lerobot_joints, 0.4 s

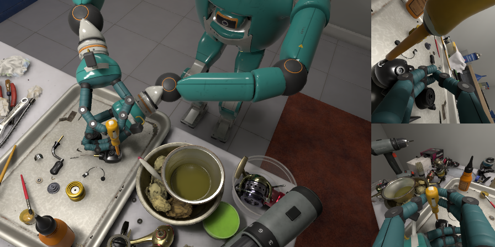R joints 161 45 -146 73 -120 -20 -7, 785 -23 896, 61 67 -42, 71 -70 -8, 16, tips 0 -18 145, 12 15 145, -12 16 146. L joints 116 35 -75 70 -155 35 35, 796 -94 782, 81 -46 -35, 1 -60 80, 0, tips 0 7 145, 12 -1 145, -12 -1 146. Torso joints 230. Camera 1026 223 1375, -55 -20 -81, -46 88 9
{"right_j1.pos": 160.7, "right_j2.pos": 45.0, "right_j3.pos": -146.5, "right_j4.pos": 73.0, "right_j5.pos": -120.1, "right_j6.pos": -19.8, "right_j7.pos": -7.4, "right_grip.pos": 13, "right_thumb_x.pos": 0.0, "right_thumb_y.pos": -18.0, "right_thumb_z.pos": 145.0, "right_index_x.pos": 11.5, "right_index_y.pos": 14.8, "right_index_z.pos": 145.4, "right_middle_x.pos": -11.5, "right_middle_y.pos": 15.7, "right_middle_z.pos": 145.7, "left_j1.pos": 115.9, "left_j2.pos": 34.8, "left_j3.pos": -75.3, "left_j4.pos": 70.4, "left_j5.pos": -155.1, "left_j6.pos": 34.8, "left_j7.pos": 35.3, "left_grip.pos": 0, "left_thumb_x.pos": 0.0, "left_thumb_y.pos": 7.3, "left_thumb_z.pos": 144.6, "left_index_x.pos": 11.5, "left_index_y.pos": -1.0, "left_index_z.pos": 145.4, "left_middle_x.pos": -11.5, "left_middle_y.pos": -1.5, "left_middle_z.pos": 145.9, "t1.pos": 229.7}

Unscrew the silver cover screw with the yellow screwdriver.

{"right_j1.pos": 150.2, "right_j2.pos": 42.3, "right_j3.pos": -143.4, "right_j4.pos": 50.2, "right_j5.pos": -139.6, "right_j6.pos": -47.7, "right_j7.pos": 4.2, "right_grip.pos": 1, "right_thumb_x.pos": 0.0, "right_thumb_y.pos": 4.8, "right_thumb_z.pos": 134.2, "right_index_x.pos": 11.5, "right_index_y.pos": -3.9, "right_index_z.pos": 137.0, "right_middle_x.pos": -11.5, "right_middle_y.pos": -0.9, "right_middle_z.pos": 139.0, "left_j1.pos": 115.1, "left_j2.pos": 34.6, "left_j3.pos": -74.9, "left_j4.pos": 70.0, "left_j5.pos": -156.4, "left_j6.pos": 34.2, "left_j7.pos": 36.1, "left_grip.pos": 0, "left_thumb_x.pos": 0.0, "left_thumb_y.pos": 4.4, "left_thumb_z.pos": 143.6, "left_index_x.pos": 11.5, "left_index_y.pos": -2.8, "left_index_z.pos": 145.3, "left_middle_x.pos": -11.5, "left_middle_y.pos": -1.6, "left_middle_z.pos": 145.9, "t1.pos": 229.8}
